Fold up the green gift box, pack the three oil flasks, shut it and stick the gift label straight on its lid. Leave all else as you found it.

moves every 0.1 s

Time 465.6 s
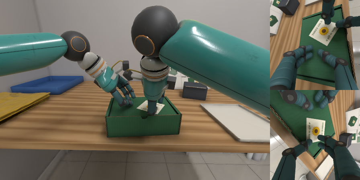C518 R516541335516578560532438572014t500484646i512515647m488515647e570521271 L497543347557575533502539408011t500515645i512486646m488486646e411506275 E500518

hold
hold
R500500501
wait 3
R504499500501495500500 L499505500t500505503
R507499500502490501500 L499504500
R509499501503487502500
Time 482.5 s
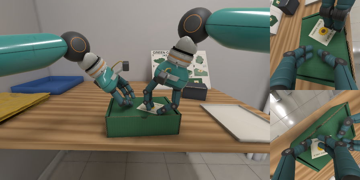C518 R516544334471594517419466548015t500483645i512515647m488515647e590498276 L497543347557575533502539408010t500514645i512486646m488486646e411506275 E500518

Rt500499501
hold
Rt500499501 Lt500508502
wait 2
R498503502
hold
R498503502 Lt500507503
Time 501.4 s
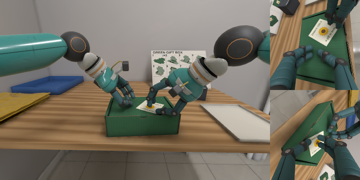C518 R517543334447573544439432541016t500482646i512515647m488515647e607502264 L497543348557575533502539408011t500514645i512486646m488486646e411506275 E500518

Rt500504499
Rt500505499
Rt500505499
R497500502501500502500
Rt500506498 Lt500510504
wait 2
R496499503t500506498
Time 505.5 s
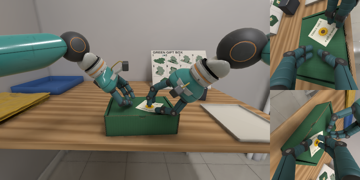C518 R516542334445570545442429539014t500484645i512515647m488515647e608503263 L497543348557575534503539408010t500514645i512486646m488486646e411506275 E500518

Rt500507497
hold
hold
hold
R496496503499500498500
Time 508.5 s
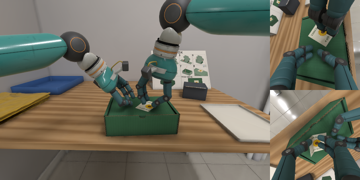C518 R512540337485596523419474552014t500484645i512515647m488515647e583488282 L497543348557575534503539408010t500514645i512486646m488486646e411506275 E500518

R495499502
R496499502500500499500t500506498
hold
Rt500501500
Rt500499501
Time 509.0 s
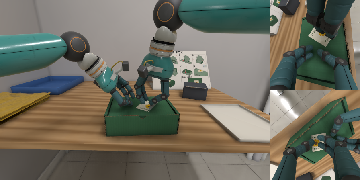C518 R511539337488597522418477552008t500490643i512515647m488515647e581487283 L497543348557575534503539408010t500514645i512486646m488486646e411506275 E500518

Rt500497502
Rt500496502
Rt500495502
R500501500t500494502
Rt500494502
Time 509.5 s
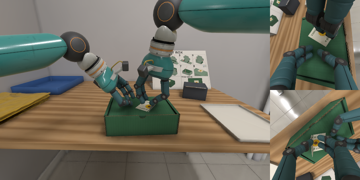C518 R511539337488597522418477552011t500487644i512515647m488515647e581487283 L497543348557575534503539408010t500514645i512486646m488486646e411506275 E500518

Rt500495502
hold
hold
R500500501
Rt500502500
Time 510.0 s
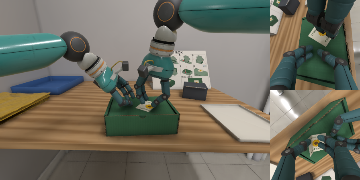C518 R511539337488597522418477552017t500481646i512515647m488515647e581487283 L497543348557575533503539408010t500514645i512486646m488486646e411506275 E500518

R500499500
Rt500503499
hold
Lt500512504
hold
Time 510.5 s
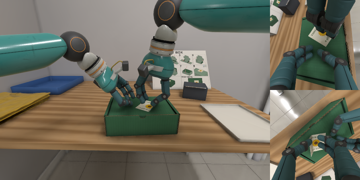C518 R511539337487597522418477552014t500484646i512515647m488515647e581486283 L497543348557575533503539408010t500514645i512486646m488486646e411506275 E500518

hold
L501508499
R501500500
hold
hold
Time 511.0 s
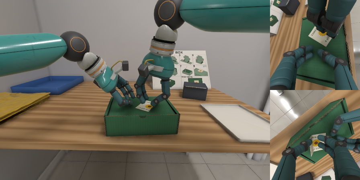C518 R512539337487597522418477552014t500484646i512515647m488515647e581486282 L497543348557575533503539408011t500515645i512486646m488486646e411506275 E500518

R501500501
hold
Lt500511504
hold
hold
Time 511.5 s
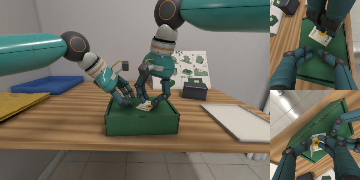C518 R512538337487597522418477552014t500484646i512515647m488515647e581486283 L497543348557575533503539408011t500514646i512486646m488486646e411506275 E500518

hold
Lt500511503
R501501501
hold
hold
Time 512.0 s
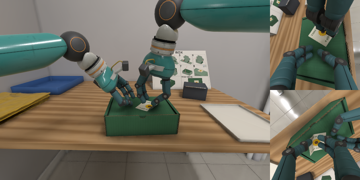C518 R512538337487597522418477552014t500484646i512515647m488515647e581486282 L497543348557575533502539408010t500514645i512486646m488486646e411506275 E500518

hold
hold
hold
hold
R501500500
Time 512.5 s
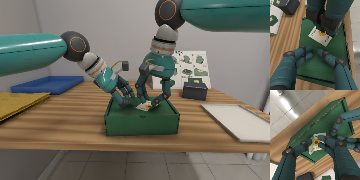C518 R512538337487597522418477552014t500484646i512515647m488515647e581486282 L497543348557575533503539408010t500514645i512486646m488486646e411506275 E500518

Lt500511503
hold
hold
R499500501
R499499501
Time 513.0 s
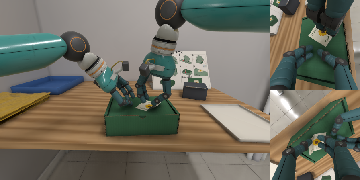C518 R512538337487597522418477552014t500484646i512515647m488515647e582486282 L497543348557575533503539408011t500514645i512486646m488486646e411506275 E500518

R499498501
hold
R499498502 Lt500510503
hold
hold
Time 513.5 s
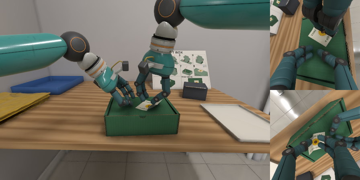C518 R512537337487597522418477552014t500484646i512515647m488515647e581486283 L497543348557575533502539408010t500514645i512486646m488486646e411506275 E500518

hold
R500499501 L500508499500500497500
L499508499500500494500
R499498501 L499508499499500493500
R499498501 L499508499499500493500
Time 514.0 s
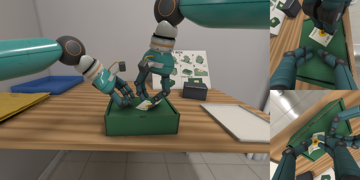C518 R511536337487597522418477552014t500484646i512515647m488515647e581485283 L497543348563570533506539408010t500514645i512486646m488486646e409509273 E500518

R499498501 L499507499500500494500
R499498501 L499507499500500494500
R499498501 L500507499500500494500
R499498501 L500507499500500494500e497507495
L500506499500500496500
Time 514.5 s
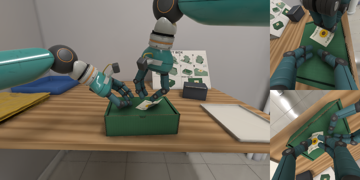C518 R511535338487597522418477552014t500484646i512515647m488515647e580485283 L496543348571562534511538408011t500514645i512486646m488486646e407513270 E500518

hold
L501506499499500500500
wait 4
R500501500
hold
hold
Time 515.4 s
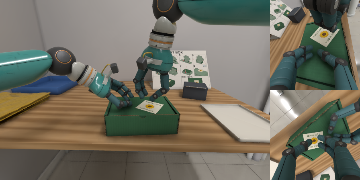C518 R511535338487597522418477552014t500484646i512515647m488515647e580485283 L496543348572560534511538408011t500515645i512486646m488486646e407513269 E500518

R506502502502499504500e512501496
R511503504504499509500e525506491
R516505506506500512500 Lt500509503
R517506506507500514500
R518506507507500514500
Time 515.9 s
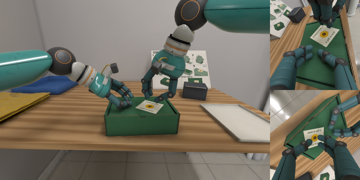C518 R516537340472591530423460549014t500484646i512515647m488515647e593489278 L496543348572560534511538408011t500515645i512486646m488486646e407513269 E500518

R519507507507500515500
R518508507507499515500 Lt500508503
R517510506507499513500
R513510505506500511500
R511510504505500509500
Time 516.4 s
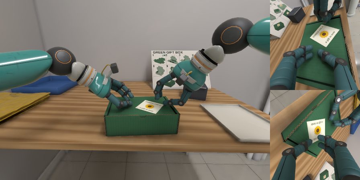C518 R524540343452578540434438542014t500484646i512515647m488515647e606498267 L496543348572560534511538408011t500515645i512486646m488486646e406513269 E500518

R507507503
R502506502
R499504502
hold
R499502500 L501506499
Rt500499500
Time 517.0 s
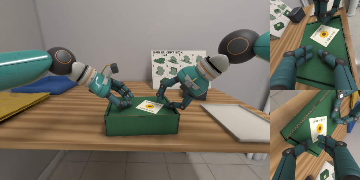C518 R526543344448574542438433540013t500485645i512515647m488515647e608501264 L496543348572560534511538408011t500514645i512486646m488486646e407513269 E500518

hold
hold
R500502500501500502500t500498501
R501502500502500503500t500497501 L501507499
hold
R501503501501500502500
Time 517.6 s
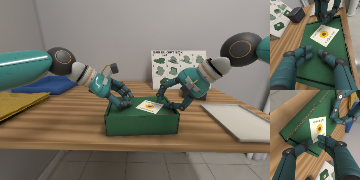C518 R526544344446572544440430539012t500486645i512515647m488515647e608502263 L496543347572560534511538408010t500514645i512486646m488486646e407513269 E500518

Rt500496502
hold
R500502501t500495502
Rt500494502
hold
R500503501t500494502
R500504501t500494502
Rt500493502
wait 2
R499504501t500492502
R498504502
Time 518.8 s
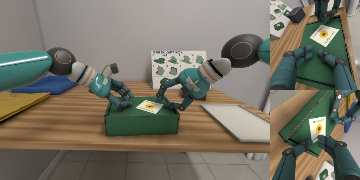C518 R526543344445570544441429538013t500485645i512515647m488515647e609503263 L496543348572560534511538408010t500514645i512486646m488486646e407513269 E500518

R498504502 Lt500510503
R498504502t500492503
R497505503
R497505503
R498505502
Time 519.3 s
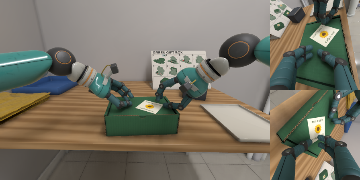C518 R525543345445571544441429538014t500484645i512515647m488515647e608503264 L496543348572560534511538408010t500514645i512486646m488486646e407513269 E500518

hold
hold
R498505502
R497505502t500492503
hold
Lt500511503
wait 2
R498505502
R497505502
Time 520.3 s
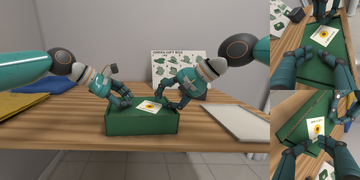C518 R524543345445570544441429538014t500484645i512515647m488515647e607503264 L496543348572560534511538408010t500514645i512486646m488486646e406513269 E500518

hold
R499506501
hold
hold
R498506502
R497506502
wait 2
R497505502
R497504503t500493503 L501508500
Lt500511504
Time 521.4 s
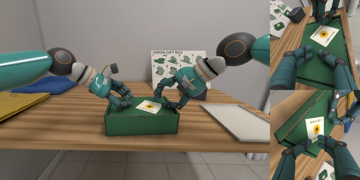C518 R524543346445571544440430538015t500482646i512515647m488515647e606502265 L496543348572560534511538408010t500514645i512486646m488486646e407513269 E500518

R497505502t500495502
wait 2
R496505502t500496501
R496504502t500497501
hold
Rt500498501
hold
Rt500499501
R496503502 L501508499
hold
R496502502t500500501
Lt500512503
Rt500501500
hold
Rt500502500
Rt500502500
R496502502
R497501502
Rt500503499
hold
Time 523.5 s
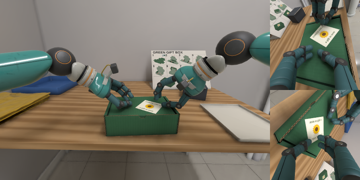C518 R524542345445571544440430539016t500482646i512515647m488515647e606502265 L496543348572560534511538408011t500514645i512486646m488486646e406513269 E500518

hold
R497500502t500504499
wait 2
R497499502t500505499
R497498501
hold
Rt500506498
Rt500500499
R501501501t500498500
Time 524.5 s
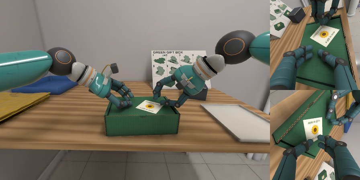C518 R523542346445571544440429538011t500487645i512515647m488515647e606502265 L496543348572560534511538408011t500515645i512486646m488486646e407513269 E500518

R502501501500499500500t500497501 Lt500511504
R506501502499496501500
R511501504497492501500 L501509499
R512502504497491501500
R510502504498492502500e499497502
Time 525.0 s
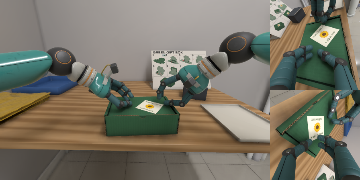C518 R527542346440571537438430535014t500484646i512515647m488515647e606501265 L496543348572560534511538408011t500515645i512486646m488486646e407513269 E500518

R506504503498495502500
R502504502 Lt500511503
R499505501
R499504501
R499504501 L501509499
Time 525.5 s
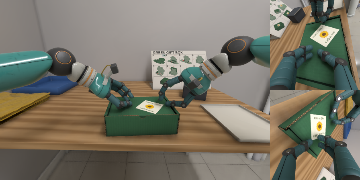C518 R528544347437571533438429533012t500486645i512515647m488515647e606502266 L496543348572560534511538408010t500514645i512486646m488486646e407513269 E500518

R498503502
R497503502t500497501
R496502502t500496501
R497502502
R498503503t500495502
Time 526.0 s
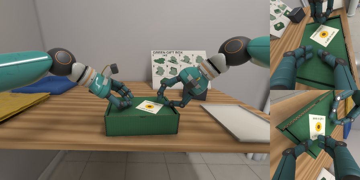C518 R527544348437571533438429533012t500486645i512515647m488515647e605502266 L496543348572560534511538408010t500514645i512486646m488486646e407513269 E500518

R499503502
hold
Rt500495502
hold
Rt500494502
R499504501
R498504502 Lt500512504
Rt500494502
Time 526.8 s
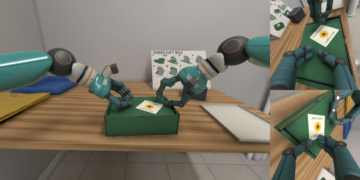C518 R526543348437571533438429533013t500485645i512515647m488515647e604502267 L496543348572560534511538408010t500514645i512486646m488486646e407513269 E500518

Rt500494502
hold
Rt500494502
hold
R498504502
R497504502
Rt500494502
hold
R498505502
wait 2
R497505503
R496505503 Lt500513504
hold
Rt500496502
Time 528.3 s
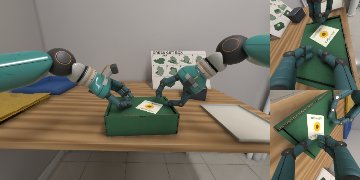C518 R526543349438571533437430533015t500483645i512515647m488515647e603501268 L496543348572560534511538408010t500514645i512486646m488486646e407513269 E500518

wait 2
R496505503
R495504504t500496502
Rt500497502
R496504502
hold
Rt500498501
Rt500499501
R495504502
R495503503
hold
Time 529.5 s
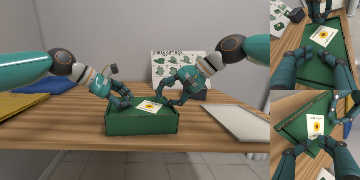C518 R525543349438571533437430533016t500482646i512515647m488515647e603501268 L496543348572560534511538408011t500515645i512486646m488486646e406513269 E500518

R495503502t500500501
Rt500501500 Lt500511503
hold
Lt500510503
R495503502t500502500
R495502502t500502499
Rt500503499
Lt500509502
R495502502
Rt500504499
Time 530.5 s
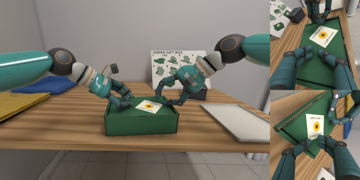C518 R525543349438571533437430533016t500482646i512515647m488515647e603501268 L496543347573560534511538408011t500515645i512486646m488486646e407513269 E500518

Rt500504499 Lt500509503
hold
R496501502t500505499 Lt500508503
hold
R496500501
R496500501
Rt500502499
Rt500498500 Lt500507503
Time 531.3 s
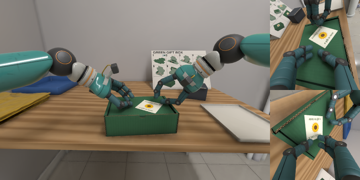C518 R524542349437571533437429533011t500487645i512515647m488515647e602501268 L496543347573560534511538408012t500515645i512486646m488486646e407513269 E500518

R500501498
R496500489501502499500
R492499480501504497500 Lt500507503
R490500475501505497500
R490501474501505497500
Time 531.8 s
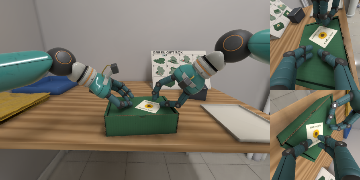C518 R521542342441572537437431535014t500484645i512515647m488515647e606500266 L496543347573560534511538408011t500515645i512486646m488486646e407513269 E500518

R491504477500505497500 Lt500507503
R493504483500504498500
R496504491
R499503497
R500502499
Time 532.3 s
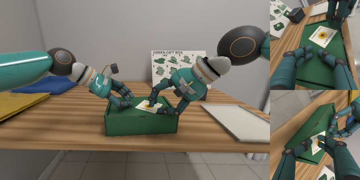C518 R518543334446573541437432538014t500484645i512515647m488515647e609501264 L496543347573560534511538408011t500515646i512486646m488486646e407513269 E500518

hold
R500501501
hold
hold
Lt500507502
hold
R499501502
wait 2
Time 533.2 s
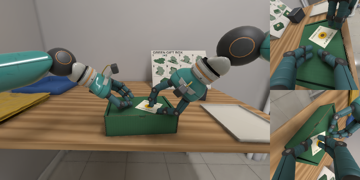C518 R518543334445573541437432538014t500484645i512515647m488515647e608501264 L496543347573560534511538408010t500514645i512486646m488486646e407513269 E500518

R499502501
R499503501
R499504501
R499504501
R498503501t500499501
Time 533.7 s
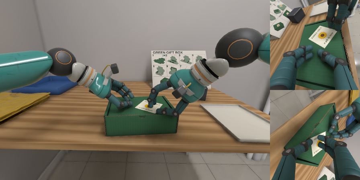C518 R517544334445573541437432538012t500486645i512515647m488515647e608501264 L496543347573560534511538408010t500514645i512486646m488486646e407513269 E500518

Rt500498501
R498502501t500497501
R498502502t500497501
R497502502
R498502502t500496502
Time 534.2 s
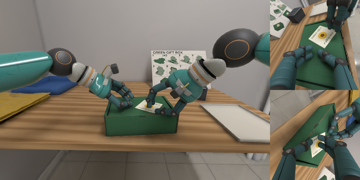C518 R516544334446573541437432538012t500485645i512515647m488515647e607502265 L496543347573560534511538408010t500514645i512486646m488486646e407513269 E500518

hold
Lt500508502
Rt500496501
Rt500495501 Lt500508503
hold
R498502502
R497502502t500495502 Lt500509503
hold
R498503502
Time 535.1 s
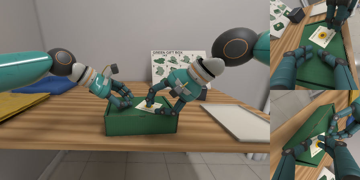C518 R516543335446574540437432538014t500484645i512515647m488515647e606502265 L496543347573560534511538408010t500514645i512486646m488486646e407514269 E500518

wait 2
R497503503
hold
R497503503500500500500t500496502
hold
R497504503
Rt500497502
hold
R496504503
R495504504
